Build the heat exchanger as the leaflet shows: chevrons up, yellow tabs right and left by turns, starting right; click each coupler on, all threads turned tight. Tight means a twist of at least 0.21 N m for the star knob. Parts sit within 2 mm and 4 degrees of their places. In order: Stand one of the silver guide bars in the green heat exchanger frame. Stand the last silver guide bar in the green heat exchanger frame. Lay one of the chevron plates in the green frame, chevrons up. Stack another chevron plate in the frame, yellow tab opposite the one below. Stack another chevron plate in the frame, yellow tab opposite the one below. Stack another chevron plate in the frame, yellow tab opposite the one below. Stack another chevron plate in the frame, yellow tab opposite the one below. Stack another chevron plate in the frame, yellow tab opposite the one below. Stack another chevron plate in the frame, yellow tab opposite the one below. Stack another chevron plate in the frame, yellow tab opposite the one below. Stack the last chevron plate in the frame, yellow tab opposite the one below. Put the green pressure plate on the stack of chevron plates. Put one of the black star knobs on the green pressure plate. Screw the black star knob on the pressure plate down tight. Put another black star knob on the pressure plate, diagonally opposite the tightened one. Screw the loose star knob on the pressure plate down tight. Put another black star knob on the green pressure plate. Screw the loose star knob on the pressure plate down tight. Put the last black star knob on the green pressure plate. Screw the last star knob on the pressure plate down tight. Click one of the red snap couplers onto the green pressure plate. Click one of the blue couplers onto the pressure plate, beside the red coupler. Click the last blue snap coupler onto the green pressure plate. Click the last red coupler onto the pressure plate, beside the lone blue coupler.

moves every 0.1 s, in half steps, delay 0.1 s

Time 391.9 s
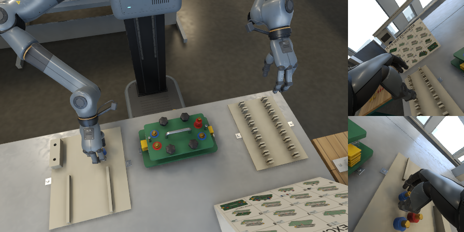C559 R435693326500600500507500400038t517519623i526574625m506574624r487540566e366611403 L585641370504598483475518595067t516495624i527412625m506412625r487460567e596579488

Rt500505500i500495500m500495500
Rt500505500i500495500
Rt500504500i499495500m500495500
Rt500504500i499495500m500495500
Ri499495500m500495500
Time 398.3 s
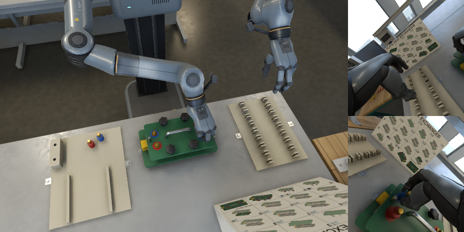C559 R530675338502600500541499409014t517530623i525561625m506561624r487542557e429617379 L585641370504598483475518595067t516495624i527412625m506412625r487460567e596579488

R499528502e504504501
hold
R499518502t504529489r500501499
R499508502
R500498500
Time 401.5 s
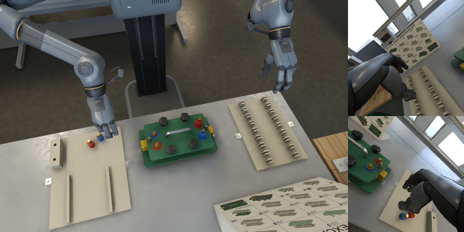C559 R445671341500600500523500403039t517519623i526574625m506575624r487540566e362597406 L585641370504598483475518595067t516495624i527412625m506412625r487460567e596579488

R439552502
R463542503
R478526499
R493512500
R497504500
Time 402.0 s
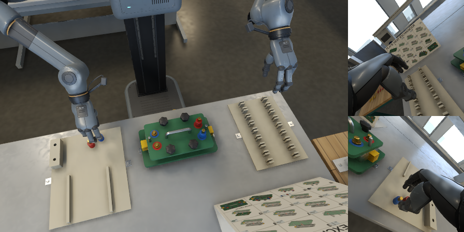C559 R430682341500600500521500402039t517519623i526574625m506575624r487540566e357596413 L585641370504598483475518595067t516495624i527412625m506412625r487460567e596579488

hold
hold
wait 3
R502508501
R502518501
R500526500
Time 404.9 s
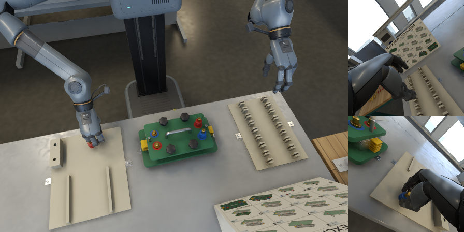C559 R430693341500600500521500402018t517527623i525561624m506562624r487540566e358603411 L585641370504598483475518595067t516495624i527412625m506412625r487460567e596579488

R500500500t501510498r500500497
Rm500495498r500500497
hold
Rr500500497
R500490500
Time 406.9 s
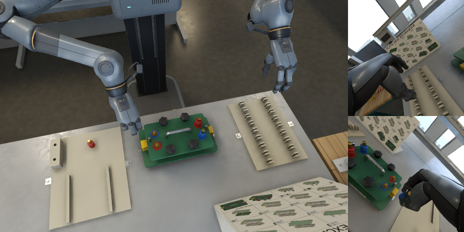C559 R471664339500600501541501409016t517529623i525561624m506562624r486543557e376603392 L585641370504598483475518595067t516495624i527412625m506412625r487460567e596579488

R558514499500496500500t501513497m500494498
R536512499t501514496i499492497m500493497
R516508499
Rt501509498i500494499m500495499
hold
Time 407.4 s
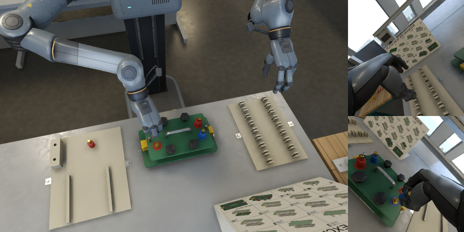C559 R485667338499600501544501410016t516529623i525561624m506562624r486543557e387608385 L585641370504598483475518595067t516495624i527412625m506412625r487460567e596579488

Rm500495498
Rt502510498
hold
hold
hold
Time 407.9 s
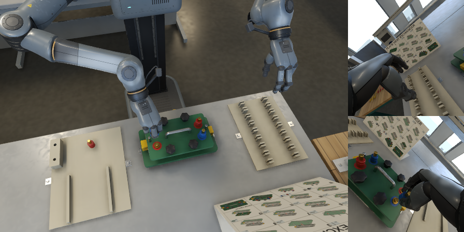C559 R485667338500600500544500410016t517528623i525561625m506561624r486543557e386608386 L585641370504598483475518595067t516495624i527412625m506412625r487460567e596579488

R501508508
R504516515498500499500
R503520512
R502516504
R500512500
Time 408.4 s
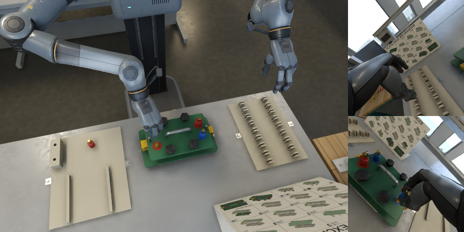C559 R485670340500600500544500410016t517528624i525561625m506561624r486543557e386610386 L585641370504598483475518595067t516495624i527412625m506412625r487460567e596579488

R500512500
R500514500
R500514500
R500510500
hold
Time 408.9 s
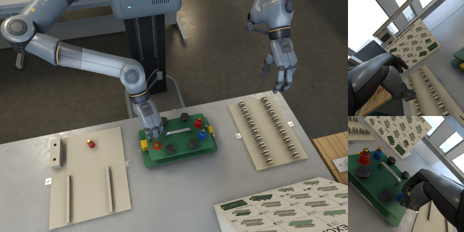C559 R485674340500600500544500410016t517528624i525561625m506561624r486543557e387612386 L585641370504598483475518595067t516495624i527412625m506412625r487460567e596579488

hold
hold
R500506500t501516495i499492496m500494497
R500514500t502520494i499490496m500492497
R499520502t502521493i499489496m500491496
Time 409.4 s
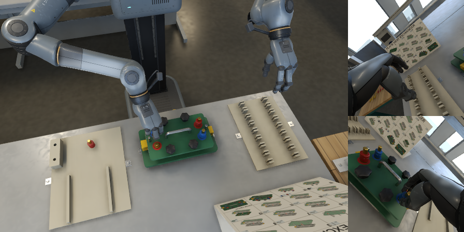C559 R485675340500600499544499410016t517528623i525560625m506561624r486543557e387612386 L585641370504598483475518595067t516495624i527412625m506412625r487460567e596579488

R499526502t503524492i499488496m500489496
R499530502t504526490i499487495m500488495
Rt505529489i499486495m500487495
R499520502t504529489
R500508500
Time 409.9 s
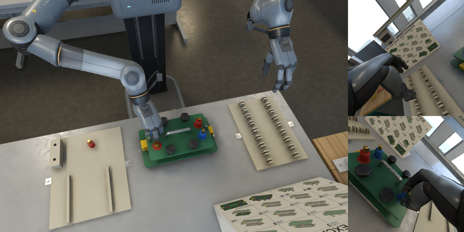C559 R485676340501600498544498410014t516529623i525559624m506561624r486543557e387613386 L585641370504598483475518595067t516495624i527412625m506412625r487460567e596579488

R500500500
R500494500e500488497
R499492502
Rt503522492i499489496m500489495
Rt503523492i499488496
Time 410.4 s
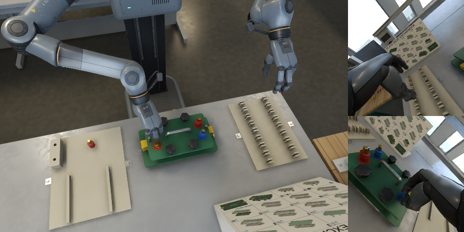C559 R485675340500600500544500410014t516530623i525560624m506561624r486543557e387612386 L585642369504598483475517595067t516495624i527412625m506412625r487460567e596579488

Rt504526491i499487495m500487494
Rt503521493i499489496m500490495
R502496501t501507499i500496499m500496499
R502498501t500499500i500501500m500501500
Rt500499500
R500496500t500499500i500502500m500502500
R500478500t500499500i500502500m500502500
R493460500t500495500i501507500m500506500r500499502
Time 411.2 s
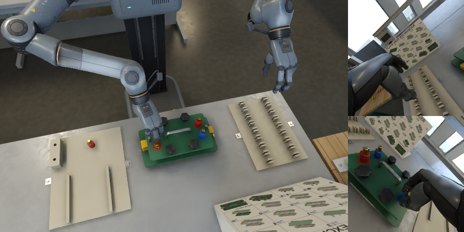C559 R485674340500600500544500410020t516527624i525562625m506564625r486543557e387612386 L585641370504598483475518595067t516495624i527412625m506412625r487460567e596579488

R465456497500506500500r500499505
R434466495500514500500t501500500i500503500m500501500r500499505
R406484492502520501500t501497500i501506500m500504500r500499506
R391502489502522501500t501496500i501506500m500506500r500499505e434468545
R387512488500522500500r500499504
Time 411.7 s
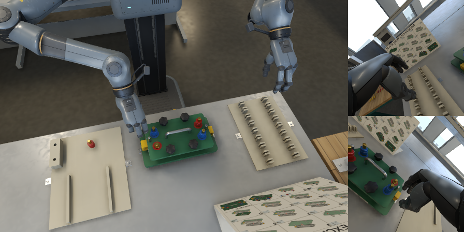C559 R470666338500600500534500406031t517523624i526571625m506570625r487541563e377606391 L585641370504598483475518595067t516495624i527412625m506412625r487460567e596579488

R388512489500522500500
R387512491502522501500i500501500
R388514489502522501500
R393528490500520500500
R400540490500516500500
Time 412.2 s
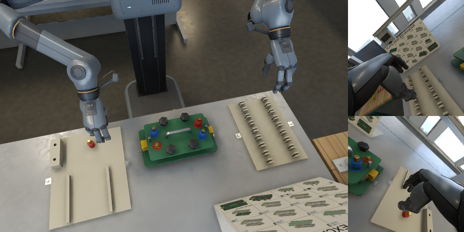C559 R440670336500600500515500401039t517519624i526574625m506575625r487540566e362597406 L585641370504598483475518595067t516495624i527412625m506412625r487460567e596579488

R416550492502510501500
R438552493500506503500e488498516
R462542497
R481526498
R492512501
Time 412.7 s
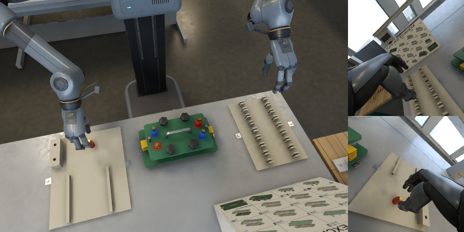C559 R422682334499600500508500400039t517519624i526574625m506575625r487540566e358596413 L585641370504598483475518595067t516495624i527412625m506412625r487460567e596579488

hold
hold
hold
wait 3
R500510500
R500520500500500497500
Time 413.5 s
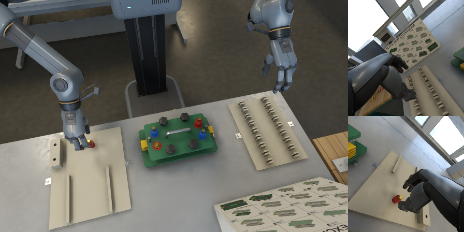C559 R422683334499600500508500400039t517519624i526574625m506575625r487540566e357596413 L585641370504598483475518595067t516495624i527412625m506412625r487460567e596579488

R500526500
R500530500500500500500
R500532500
R500530500
R502524501
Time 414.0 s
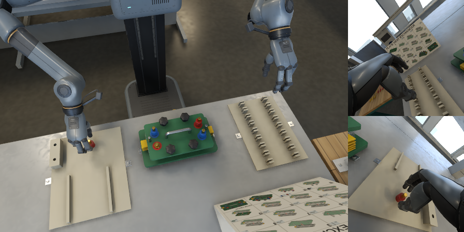C559 R422690334500600500508500400039t517519624i526574625m506575625r487540566e358601412 L585641370504598483475518595067t516495624i527412625m506412625r487460567e596579488

R500518500
R500510500
R500504500
hold
hold
Rt500503500i500497500m500496500
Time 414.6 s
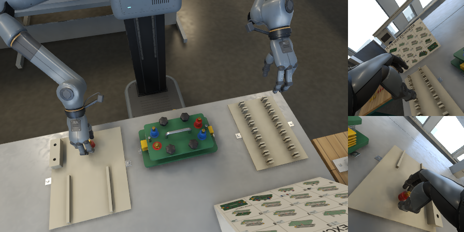C559 R422694334500600500508500400039t517519624i526574625m506575625r487540566e359603411 L585641370504598483475518595067t516495624i527412625m506412625r487460567e596579488

Rt500506500i499495500m500494500
Ri499495500m500494500
Rt500505500i499494500m500494500
Rt500504500i499494500m500494500
Rt500504500i499494500m500494500
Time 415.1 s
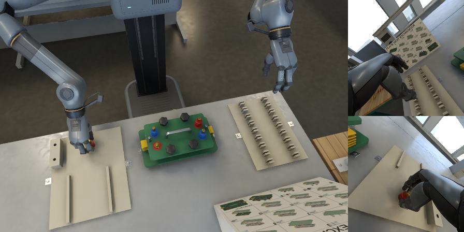C559 R422694334500600500508500400025t517526624i525567625m506567625r487540566e359603411 L585641370504598483475518595067t516495624i527412625m506412625r487460567e596579488

Rt500504500i499494500m500494500
Rt500505500i499494500m500494500
Rt500501499i500498499m500498499
Rt501507498i500497499m500497498
Rt501514496i500494498m500495497r500500497
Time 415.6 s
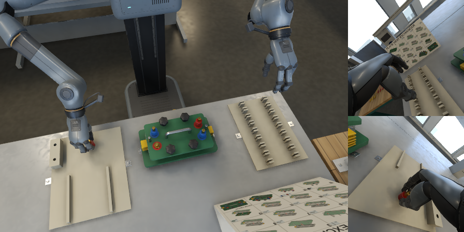C559 R422693334500600500508500400018t517527624i525562625m506561625r487540566e359603411 L585641370504598483475518595067t516495624i527412625m506412625r487460567e596579488

Rt501517495i499492497m500493496
Rm500493497r500500497
Ri499491497m500492497r500500497
Rr500500497
Rt502516496r500500497
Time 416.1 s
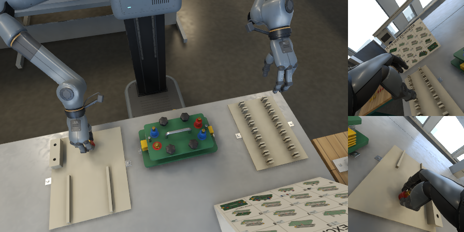C559 R422694334500600500508500400015t517529623i525562625m506561625r487540562e359603411 L585641370504598483475518595067t516495624i527412625m506412625r487460567e596579488

hold
R500496500r500501497
R500478500
R500456500
R504432501r500501499
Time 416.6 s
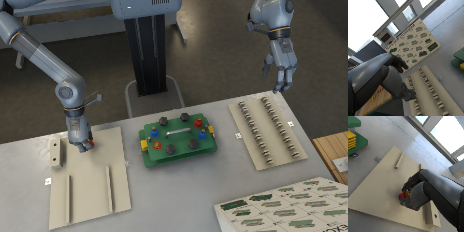C559 R422690334500600500507500400015t517530624i525562625m506561625r487541558e358602411 L585641370504598483475518595067t516495624i527412625m506412625r487460567e596579488

R511414498
R531406495
R552412494500502500500e513470482
R579436491500506500500e525502459
R601464488502508501500e543532435
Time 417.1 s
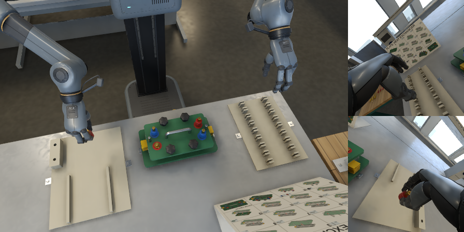C559 R430668333500600499506499400015t517530624i525562625m506561625r487542557e358593412 L585641370504598483475518595067t516495624i527412625m506412625r487460567e596579488

R610482487502510501500e559546424
R612488486500510500500e572546424
R611492488500510500500e581542428
R611494488498510499500e590534432
R611498488498510499500
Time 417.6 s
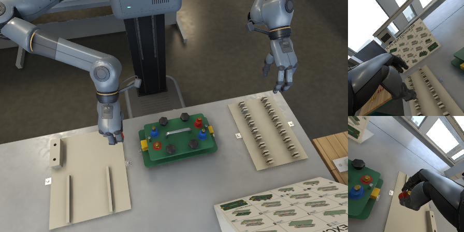C559 R459664329500600501497501400015t517530624i525562625m506561625r487542557e374603393 L585641370504598483475518595067t516495624i527412625m506412625r487460567e596579488

R610502490500510500500
R597508490500508500500
R579514491497504500500
R551514495
R528510499
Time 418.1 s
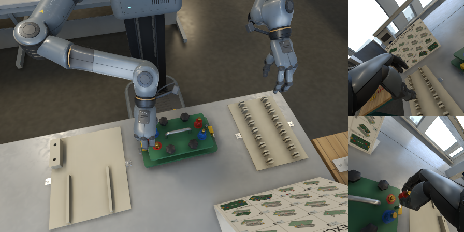C559 R485666327500600500490500400015t517530624i525562625m506561625r487542557e398611381 L585642370504598483475518595067t516495624i527412625m506412625r487460567e596579488

hold
R503502500
R500500500
hold
hold
hold
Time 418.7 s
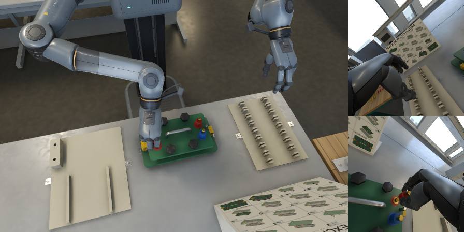C559 R487667326500600500491500400015t517530624i525562625m506561625r487542557e402612380 L585641370504598483475518595067t516495624i527412625m506412625r487460567e596579488

hold
R504508505498500499500
R507514510
R506516509498500499500
R500514503e500500500
R499514502
R498512499
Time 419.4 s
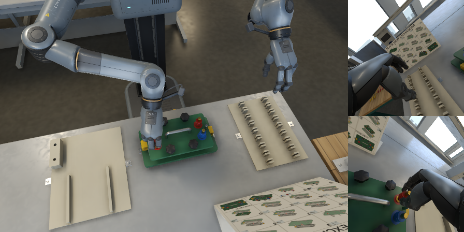C559 R488671328501600498491498400015t517530624i525562625m506561625r487542557e402613380 L585641370504598483475518595067t516495624i527412625m506412625r487460567e596579488

R500512500
R500514500
hold
R502504501
hold
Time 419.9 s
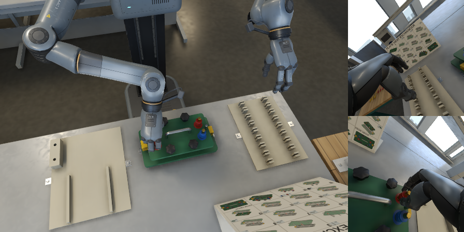C559 R488674327501600498490498400015t517530624i525562625m506561625r487542557e403615381 L585641370504598483475518595067t516495624i527412625m506412625r487460567e596579488

hold
R500508503t503519494i499490497m500491496r500501500
R500518503t504528489i499485495m500487494
R502522501t504529488i499484494m500486493
R502522501
